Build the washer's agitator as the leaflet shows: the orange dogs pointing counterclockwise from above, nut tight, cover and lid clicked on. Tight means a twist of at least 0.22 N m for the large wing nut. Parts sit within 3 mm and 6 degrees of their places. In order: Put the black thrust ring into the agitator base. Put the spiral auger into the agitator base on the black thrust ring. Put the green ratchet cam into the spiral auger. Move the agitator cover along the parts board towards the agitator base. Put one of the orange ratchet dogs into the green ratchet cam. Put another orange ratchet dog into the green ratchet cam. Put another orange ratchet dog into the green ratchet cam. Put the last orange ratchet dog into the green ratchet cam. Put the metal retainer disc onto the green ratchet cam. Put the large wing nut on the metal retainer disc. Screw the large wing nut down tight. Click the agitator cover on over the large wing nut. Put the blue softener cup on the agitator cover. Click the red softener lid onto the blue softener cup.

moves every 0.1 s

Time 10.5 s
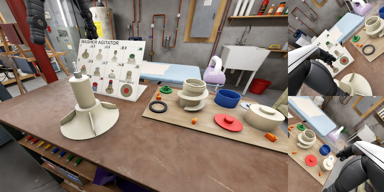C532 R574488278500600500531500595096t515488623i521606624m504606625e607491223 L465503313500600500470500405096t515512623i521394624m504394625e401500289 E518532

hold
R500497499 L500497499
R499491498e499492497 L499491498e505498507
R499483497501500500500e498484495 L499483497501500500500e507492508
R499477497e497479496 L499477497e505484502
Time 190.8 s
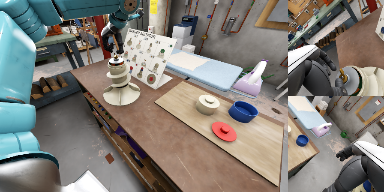C542 R616502242500600500554500584096t515488623i521606624m504606625e617511180 L466548378501600500592499461013t517473606i517434608m506456574e430506326 E533542

hold
L500500499500499500500
hold
hold
hold
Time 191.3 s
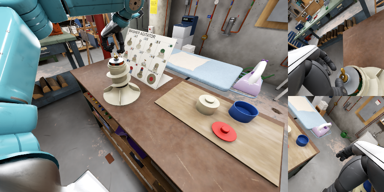C542 R616502242500600500554500584096t515488623i521606624m504606625e617511180 L466548378501600500595500470013t517473606i517434608m506456574e432505326 E533542

L500510501
L500518501500504500500
L499515502499524500500e479504496
L499505501499546500500e461504489
L499500500500557500500e450515488
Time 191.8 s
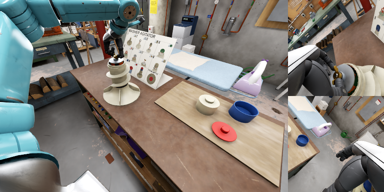C542 R616502242500600500554500584096t515488623i521606624m504606625e616511180 L465553378500600499580499440013t518473606i517434608m506456574e423507325 E533542

L500500500500560500500
L500500501500560499500i500500499e452536488
L500500501500560499500
L499500502500560499500t499500500
L500499501501559499500
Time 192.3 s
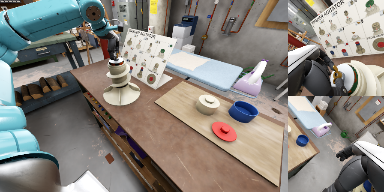C542 R616502242500600500554500584096t515488623i521606624m504606625e617511180 L466553379499600499482499402013t518473606i517433608m506456574e401523318 E533542

L500499501501557499500
L500500501500555499500t498499500
L501500501499555499500
L501500501499554500500i500501500e518490512
L501500501500556500500
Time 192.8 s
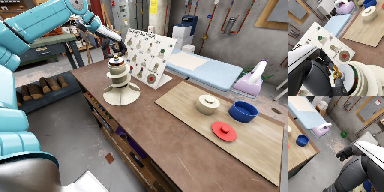C542 R616502242500600500554500584096t515488623i521606624m504606625e617511180 L466554379499600500407499464013t517472607i517433607m506456574e401526320 E533542

L502499501500558499500
L502500500499559499500
L502500499499558500500t499501500
L502498499499532500500
L502495499499486501500e487497493
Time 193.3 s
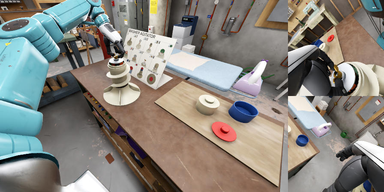C542 R616502242500600500554500584096t515488623i521606624m504606625e616511180 L466553379501600501415500552013t517473607i517434608m506456574e424523331 E533542

L499493500499453501500t500500499e451499478
L498492499499442500500
L499493500499441499500
L500493500500441499500t501500500
L500493500500442499500
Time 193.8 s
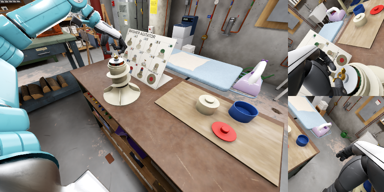C542 R616502242500600500554500584096t515488623i521606624m504606625e617511180 L466550379498600500409498459013t517473606i517434608m506456574e402525319 E533542

L499496499500443499500
L500499499500443499500
L500500500501442500500
L500499500501441500500
L500499499500440500500e530474513
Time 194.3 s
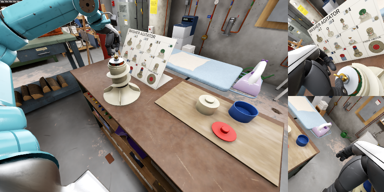C542 R616502242500600500554500584096t515488623i521606624m504606625e617511180 L466549379500600500491500400013t517473606i517434608m506456574e403522319 E533542

L500500499500440500500
L499500499500440501500e545471514
L500501499499439501500
L501500499499439501500e553478511
L502504498500449501500e546479505
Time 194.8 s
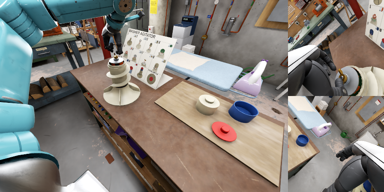C542 R616502242500600500554500584096t515488623i521606624m504606625e616511180 L466549378501600499585499447013t517473606i517434608m506456574e426509326 E533542

L501511498500472501500e525490502
L499515500500500500500e499501500
L498511501500530500500e473506495
L499503501500551500500e457509490
L500500500500559500500
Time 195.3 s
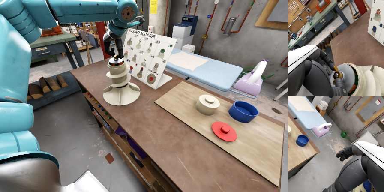C542 R616502242500600500554500584096t515488623i521606624m504606625e616511180 L466553378500600500576500435013t518473606i517434608m506456574e422508324 E533542

L500500501500560500500e450531489
L500500501500560499500
L499500501500560499500t499499500
L500500501500560500500
L500500502500559500500t498499500
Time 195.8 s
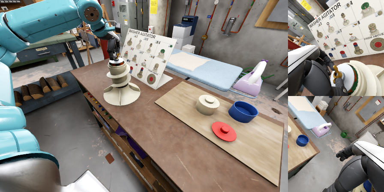C542 R616502242500600500554500584096t515488623i521606624m504606625e617512180 L466554379499600500476499403013t518473606i517433608m506456574e400524318 E533542

L500500501500557499500
L500500501500555499500
L501499501499554499500
L501499501499555499500
L502500501499557499500t499500501e534488522
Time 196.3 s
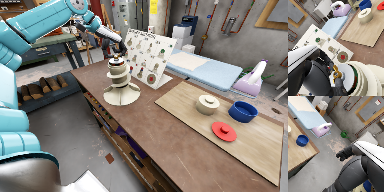C542 R616502242500600500554500584096t515488623i521606624m504606625e617512180 L466554379499600500405499469013t517472606i517433608m506456574e402527320 E533542

L502500501500558499500
L502499500500558500500
L502500499499556500500t499501500
L502500499499539500500
L502500498499517500500
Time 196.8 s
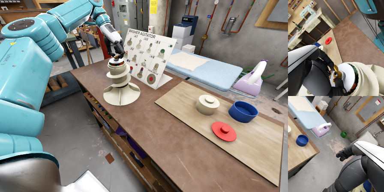C542 R616502242500600500554500584096t515488623i521606624m504606625e617511180 L467554379500600501417500556013t517473607i517433608m506456574e428523332 E533542

hold
Lt500500499
hold
hold
L500497501500476501500e471498490
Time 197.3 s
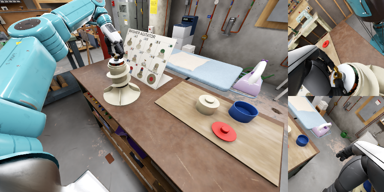C542 R616502242500600500554500584096t515488623i521606624m504606625e617511180 L467554379500600500422500562014t517473606i517434608m506456574e430523333 E533542

L499493502500451501500t500499500
L497491500500441499500
L498491500500440499500e447506472
L500492500500441499500e459504474
L500493500500442499500
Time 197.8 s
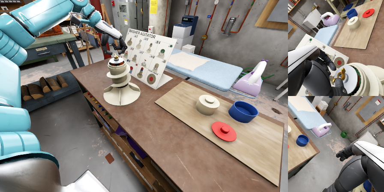C542 R616502242500600500554500584096t515488623i521606624m504606625e617511180 L466550379498600499405498469013t517473606i517434608m506456574e404524321 E533542

L499495500501443499500
L499498499501443499500
L500499499501442499500
L499500499501441499500
L500499500501440500500
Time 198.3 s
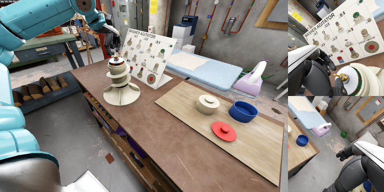C542 R616502242500600500554500584096t515488623i521606624m504606625e617511180 L466549379500600499480499402013t517473606i517434608m506456574e401522318 E533542

L500500500500440500500
L501500499500440500500e542472515
L500500498500440500500
L500499498500440501500e551477513
L501501499499441501500e554476508
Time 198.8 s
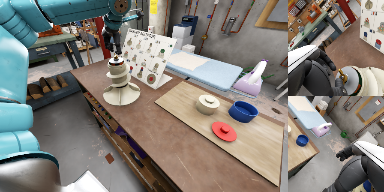C542 R616502242500600500554500584096t515488623i521606624m504606625e617511180 L466548378501600501578500438013t517473606i517434608m506456574e422510326 E533542

L501508499499459501500e537484503
L501515499500485500500e513497502
L499514500500516500500
L498507501500543500500
L500501501500557500500
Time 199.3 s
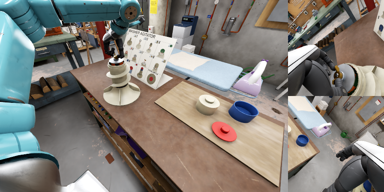C542 R616502242500600500554500584096t515488623i521606624m504606625e616511180 L466553378500600500582500443013t517473606i517434608m506456574e424508325 E533542

L500500501500559500500
L500500501500560500500e452534488
L500499501500560499500
L499500501500560499500
L500500501500560500500
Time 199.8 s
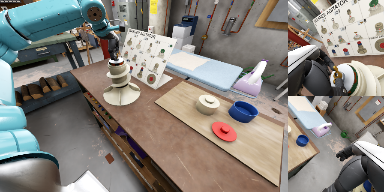C542 R616502242500600500554500584096t515488623i521606624m504606625e617511180 L466553379500600499487499401013t518473606i517433608m506456574e401523318 E533542

L500500501500558500500t499500500
L500499501500556499500
L501499501499555499500
L501500501499554499500e516492511
L501500501500555499500
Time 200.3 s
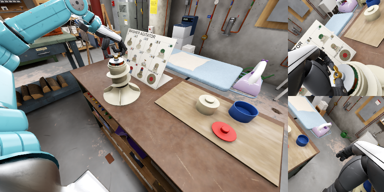C542 R616502242500600500554500584096t515488623i521606624m504606625e617511180 L466554379499600499408499460013t517473606i517433608m506456574e401526319 E533542

L501499501500557499500
L502500500500559500500
L502500500500559500500
L502499499500540500500
L501496499500495500500e496496499
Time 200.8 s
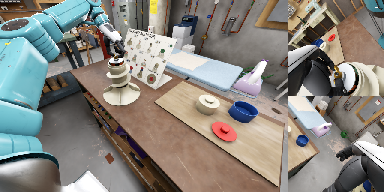C542 R616502242500600500554500584096t515488623i521606624m504606625e616511180 L467553379501600500415500552013t517473607i517434608m506456574e425523331 E533542

L499494500500458501500e454499481
L497492500500443501500e444504473
L499493500499440500500e452508474
L500493500500441499500e463507477
L499493500501442499500
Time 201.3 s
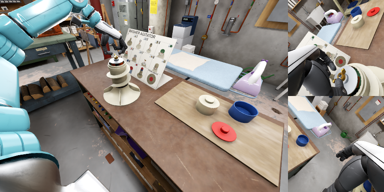C542 R616502242500600500554500584096t515488623i521606624m504606625e617512180 L466550379499600499404498473013t517473606i517434608m506456574e403524320 E533542

L499496500501443499500
L499498499500443499500
L499499499500442500500
L500499499500440500500
L500500499501440500500
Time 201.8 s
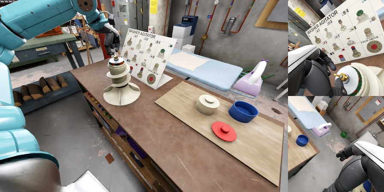C542 R616502242500600500554500584096t515488623i521606624m504606625e617511180 L466549379500600499476499403013t517473606i517434608m506456574e402522319 E533542

L500501499501440500500
L501500499500440500500e544472515
L501500499499440500500
L501500499499440501500e552478512
L501501498499445501500e550477506
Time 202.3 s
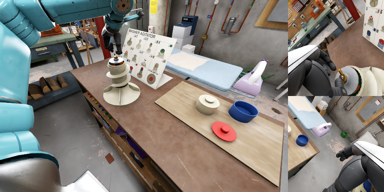C542 R616502242500600500554500584096t515488623i521606624m504606625e616511180 L466548378502600500576499434013t517473606i517434608m506456574e424509326 E533542

L501499499500467501500
L500499499500488501500
hold
L500500500500500500500
L501501500
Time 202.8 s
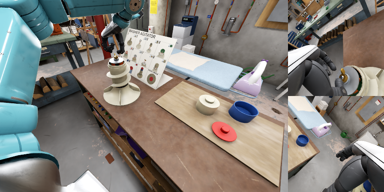C542 R616502242500600500554500584096t515488623i521606624m504606625e617511180 L466548378500600500595500470013t517473606i517434608m506456574e432506327 E533542

L500506500
L499512500
L500514501e499502501
L501512501
L500506500
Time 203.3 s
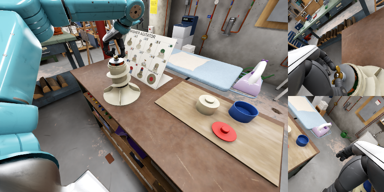C542 R616502242500600500554500584096t515488623i521606624m504606625e617511180 L466553378500600500595500470013t517473606i517434608m506456574e432507327 E533542

L499503500499500500500
hold
Lt501497500i501503500
Lt501495500i501505500
hold
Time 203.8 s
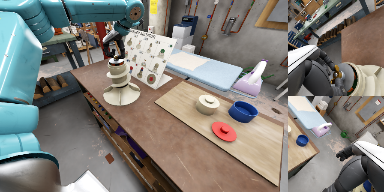C542 R616502242500600500554500584096t515488623i521606624m504606625e617511180 L466555378500600500595500470010t517471607i518436608m506456574e432508327 E533542

Lt500499500i500505500
L500500500t500502500i500505500
Li500505500
Lt500498499i500502499
Lt501494497i501504497m500500498
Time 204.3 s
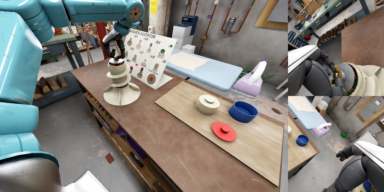C542 R616502242500600500554500584096t515488623i521606624m504606625e617511180 L466554378500600500595500470008t517471607i518441608m507456574e432507327 E533542

Lt501490496i502507495m500500497
Li502508495
Lt501491496i502510495m500500497
Li501511495m500500497
Lt500491496m500500497
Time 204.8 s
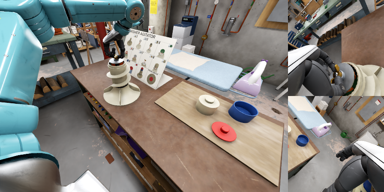C542 R616502242500600500554500584096t515488623i521606624m504606625e617511180 L466554378500600500595500470005t518468606i519440608m507456570e432507327 E533542

Lm500500497
hold
L500501500500504500500i502511494m500500497
L500502500500517500500
L499502501500529500500m500500497
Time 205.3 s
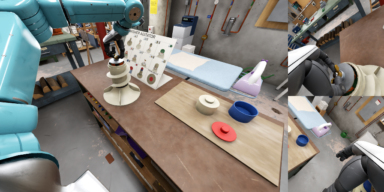C542 R616502242500600500554500584096t515488623i521606624m504606625e617511180 L466554378500600500592500460005t518468606i518440608m507456565e429508327 E533542

L499502501500536500500
L500502501500537500500
L500503501500537500500m500499499
L500503501499537499500
L500503501499538500500
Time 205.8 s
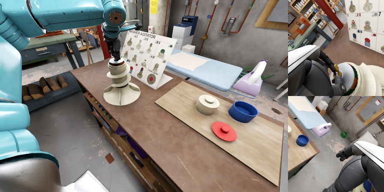C542 R616502242500600500554500584096t515488623i521606624m504606625e617512180 L466555378500600501554501416005t519468606i518440608m507455563e413514323 E533542

L501502501499538500500
L501503500500537500500
L501503500500537499500
L501502500499534500500
L501503500499531500500
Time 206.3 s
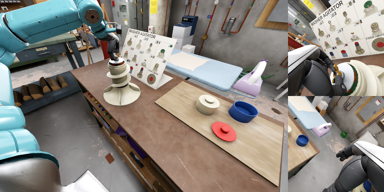C542 R616502242500600500554500584096t515488623i521606624m504606625e617511180 L466555379500600500485500401005t520468606i518440608m507455563e401523318 E533542

L501503500499529500500
L501503499500529500500
L501503499500529500500
L501503499499530500500
L501503499499530500500
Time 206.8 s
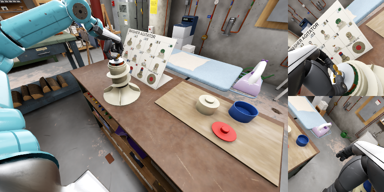C542 R616502242500600500554500584096t515488623i521606624m504606625e617511180 L466555379500600500437500422005t521467606i518440608m507455563e397528316 E533542

L501502499500527500500t495491496i502512494
L501503499500517500500
hold
L500500500500496500500
hold
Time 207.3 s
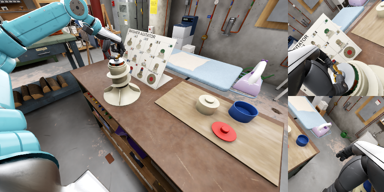C542 R616502242500600500554500584096t515488623i521606624m504606625e617511180 L466555379500600500421500438005t523467606i518441608m507455563e398528317 E533542

hold
hold
hold
L499501501500493500500t495484492i504518488
L499501501500484500500t496478487i505523483
L499500501500480500500t497477486i506524482
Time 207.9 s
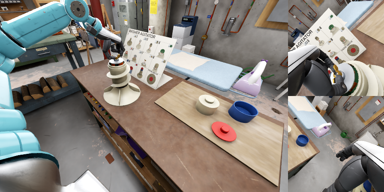C542 R616502242500600500554500584096t515488623i521606624m504606625e617511180 L466555379500600501432501427005t520467606i518441608m507455563e397529317 E533542

L499500501500480500500t499482490i504519487
L499501501500487500500t500494497i501507496
Lt503501500i500500499
Lt503502500i500499500
L499501501499500500500t503503500i500498500
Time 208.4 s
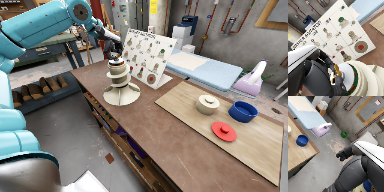C542 R616502242500600500554500584096t515488623i521606624m504606625e617511180 L466555379500600501447501415006t519468607i518440608m507455563e397528317 E533542

L500500500t501503499i499498500
Lt500506500i499493500m500501502
Lt498506500i499492499m500501505
Lt498502500i500495499m500502507
Lt498500500m500501507
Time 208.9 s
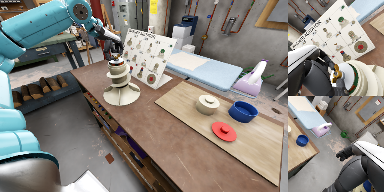C542 R616502242500600500554500584096t515488623i521606624m504606625e617511180 L466555379500600500447500415016t519475607i517432608m507456567e397528317 E533542

L500500500500497500500m500500506
L500497500499480500500t499499500
L499492499499461500500m500500503e511484505
L499489499500452500500
L500488499500450500500
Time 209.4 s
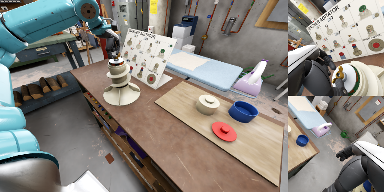C542 R616502242500600500554500584096t515488623i521606624m504606625e617511180 L465552379500600499482499402015t518474607i518432608m507457574e402523319 E533542

L500489499500450500500
L500489500500450501500e538472513
L500492499500450501500e541474512
L501495499500453501500e539481510
L501499499500471501500
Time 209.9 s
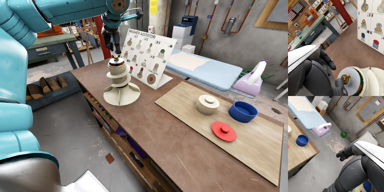C542 R616503242500600500554500584096t515488623i521606624m504606625e617512180 L465547378501600500572499431014t517474607i518432608m507457574e420511325 E533542

L500500500500489501500
L499500500
hold
hold
Lt500502504i499497506
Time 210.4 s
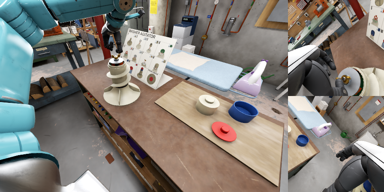C542 R616502242500600500554500584096t515488623i521606624m504606625e617511180 L465547378500600500579500438014t517474607i518432608m507457574e423510326 E533542

Lt500512513i497485515
Lt500526517i497471516
Lt499532513i499468509
Lt500526505
Lt498514500i501490499
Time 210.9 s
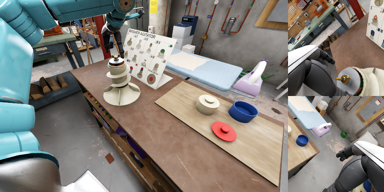C542 R616502242500600500554500584096t515488623i521606624m504606625e617511180 L465547378500600500579500438063t517506625i515397624m507457574e423510326 E533542

Lt498507499
hold
hold
L502488499500501500500t500494501i500503501
L508477497500502500500t500488502i500508502
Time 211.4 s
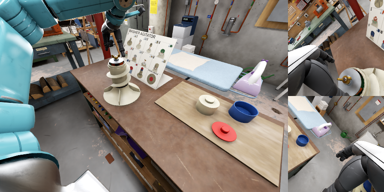C542 R616502242500600500554500584096t515488623i521606624m504606625e617511180 L466544378500600500578500437068t515509624i515396624m507457574e424509326 E533542

L526478492500507500500t500485501i500511502e517480495
L544488487500513500500t500488500i500514501e525479496
L555502484500516500500t500490500i500512500e528488500
L559514483500517499500t500495500i500510500e530496504
L559521483500517499500i500499500
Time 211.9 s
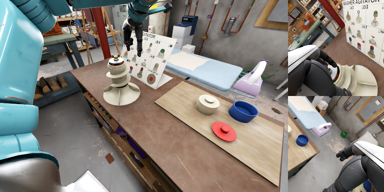C542 R616502242500600500554500584096t515488623i521606624m504606625e616511180 L488542372500600500563500422043t515493625i515413626m507457574e436502325 E533542

L558523483500517500500t500487499i500508500m500500499
L558524483500517500500t500499500i500501500m500499500
L558523483500517499500t500498500i500503500e536504502
L558522483500517499500t500497500i500504500e538503499
L558521483500517499500t500501500i500502500
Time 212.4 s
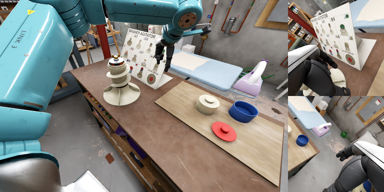C542 R616502242500600500554500584096t515488623i521606624m504606625e617511180 L522555362500600500532500405035t515487625i515418626m507456574e456504327 E533542

L559520483499517499500t500501500
L559520483500517499500
L560519483500518499500
L560518482500518499500
L559519483500517499500
